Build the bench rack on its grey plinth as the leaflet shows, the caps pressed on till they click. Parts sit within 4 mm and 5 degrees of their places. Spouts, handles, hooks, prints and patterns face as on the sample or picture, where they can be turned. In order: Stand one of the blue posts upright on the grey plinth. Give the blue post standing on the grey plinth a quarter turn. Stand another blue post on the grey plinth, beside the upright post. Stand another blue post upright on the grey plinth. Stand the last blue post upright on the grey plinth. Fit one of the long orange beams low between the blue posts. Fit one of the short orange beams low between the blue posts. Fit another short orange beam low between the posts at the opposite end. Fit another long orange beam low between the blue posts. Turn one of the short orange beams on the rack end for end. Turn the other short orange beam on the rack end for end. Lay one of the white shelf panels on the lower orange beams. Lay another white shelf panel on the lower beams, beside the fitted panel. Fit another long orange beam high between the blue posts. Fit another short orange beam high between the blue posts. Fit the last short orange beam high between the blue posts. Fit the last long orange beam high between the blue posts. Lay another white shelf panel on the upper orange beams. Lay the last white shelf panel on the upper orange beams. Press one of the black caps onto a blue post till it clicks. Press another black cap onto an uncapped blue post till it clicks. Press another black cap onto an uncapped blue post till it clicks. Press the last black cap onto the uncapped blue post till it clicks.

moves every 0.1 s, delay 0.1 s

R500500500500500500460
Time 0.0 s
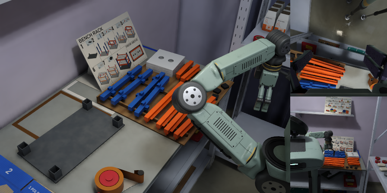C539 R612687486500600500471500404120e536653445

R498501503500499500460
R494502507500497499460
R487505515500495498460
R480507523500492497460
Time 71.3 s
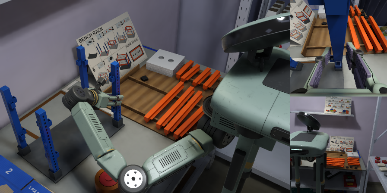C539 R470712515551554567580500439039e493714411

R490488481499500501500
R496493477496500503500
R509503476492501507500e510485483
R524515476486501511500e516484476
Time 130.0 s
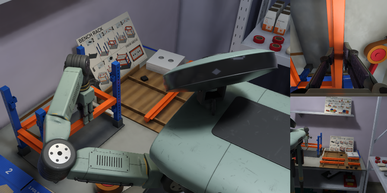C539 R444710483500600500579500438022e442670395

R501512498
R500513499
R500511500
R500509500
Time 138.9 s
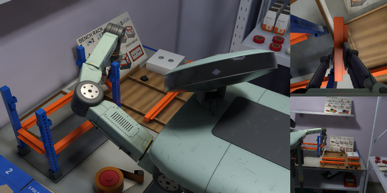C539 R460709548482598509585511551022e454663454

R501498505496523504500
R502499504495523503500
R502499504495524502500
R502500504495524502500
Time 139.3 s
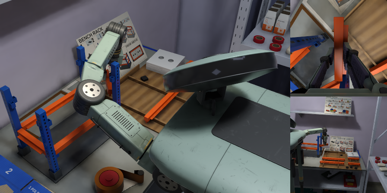C539 R461709550481598509597518517022e456664456

R502500503495524501500
R502499503495524501500
R503499502495523500500
R504500501495523500500
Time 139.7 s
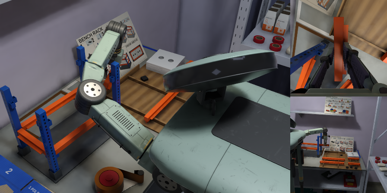C539 R462708551482598509596519480022e456665458

R503501501495524499500
R502500500495524499500
R503500499495524499500
R503500499495524498500
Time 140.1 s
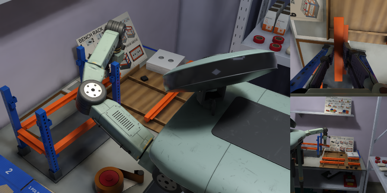C539 R463709552486599507583515446022e457666460

R503500499495524497500
R503500498496523497500
R503500497496524497500
R502500496496524497500
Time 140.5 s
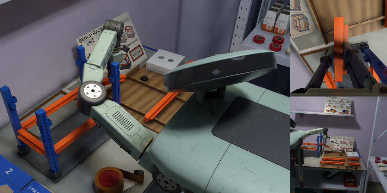C539 R464709551492600504559508420022e457668461

R501500496496523496500
R501500496497524496500
R501500495497524496500
R500500495497524495500
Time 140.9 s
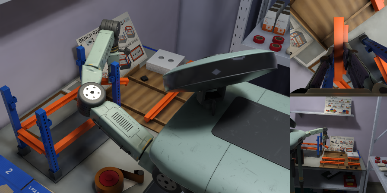C539 R465709549499600501527501404022e456670462

R499500495497523495500
R498500494498523495500
R498500493499523495500e498499497
R496500493499523495500e498498495
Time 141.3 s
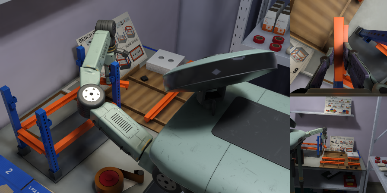C539 R465709547506600496492497400022e456672462

R495499494500522495500e498500498
R495500494500520494500e498503500
R495501494500519495500
R496500495500516496500e500499499
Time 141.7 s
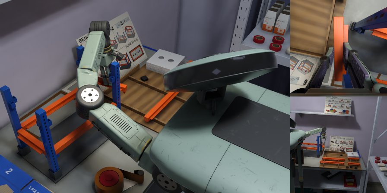C539 R463709544513599493461499408022e455673461

R497499496500512497500e501495499
R498499497500508498500e501494500
hold
hold
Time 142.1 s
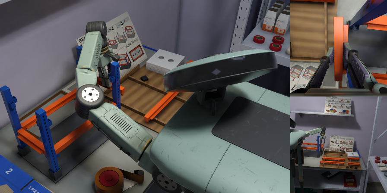C539 R461709542515598491447500415022e455672461

hold
R497503496500499500500
R493505492500497500500
R490504488500495500500
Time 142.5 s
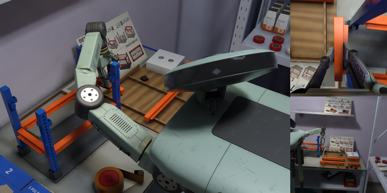C539 R461710541515598491448500415022e454672460

R489502487500494500500
R490500491500496500500
R492500495
R493500495500502500500
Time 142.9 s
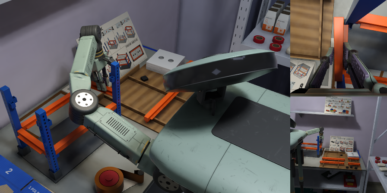C539 R456711537516598492453500412022e451672454

R494500494500506500500
R495499494500508500500
R497500494500508501500
R497501494500507501500
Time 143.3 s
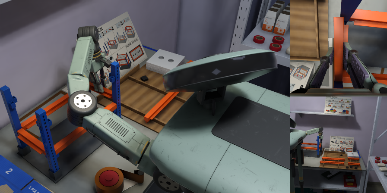C539 R454711535515598491447501415022e450672453

R498503495500506500500
R499507497500504499500
R500511499
R500512500
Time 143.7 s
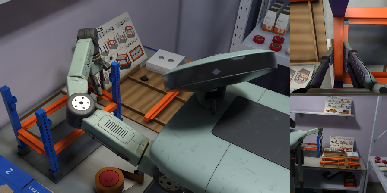C539 R453713533514598490440501420022e449673451

R500510500
R500506500
hold
hold
R500501500500500501514
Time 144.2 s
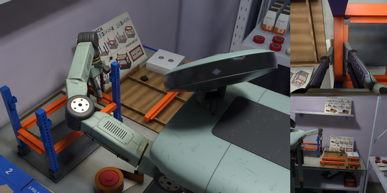C539 R453716533515598490440501420022e448675451

hold
hold
R500500500
hold
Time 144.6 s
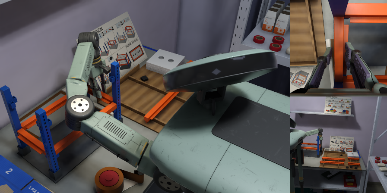C539 R453717533514599490440500420032e448675450

hold
R500497500
R500491500
R497486497500500499500
R493484490
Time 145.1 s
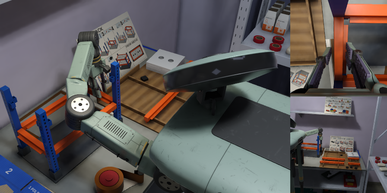C539 R453715533514599490440500420036e448674451

R487486483
R483492478
R483490480
R485479485
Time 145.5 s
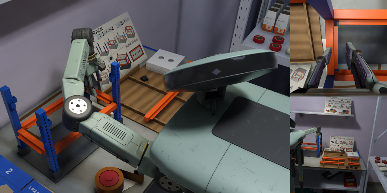C539 R448710526514598490440501420036e446672445

R488469491
R491464497
R494468502
R496477503e511483508
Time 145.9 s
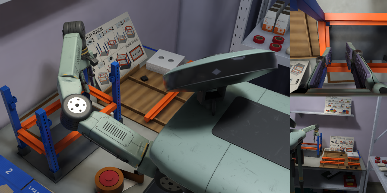C539 R443700522515598490440501420036e447667443

R498488503
R499496501
hold
hold
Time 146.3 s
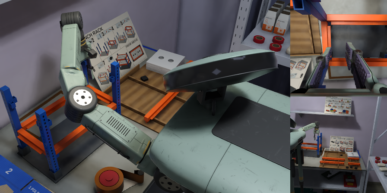C539 R442691523515598490440501420036e451662446

hold
B500501500
B500505500
B500512500
B500519500
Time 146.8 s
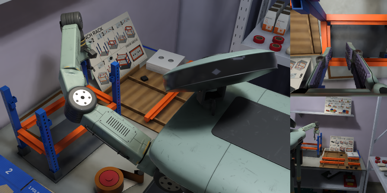C539 R441692522514598490440501420036e450662445

B499524500
B499529500
B500533500
B500537500
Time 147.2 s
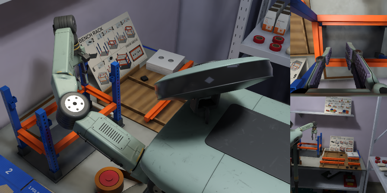C539 R436691514514598490440501420036e445662437

B500539500
B500540500
R500499500 B500540500
B500541500
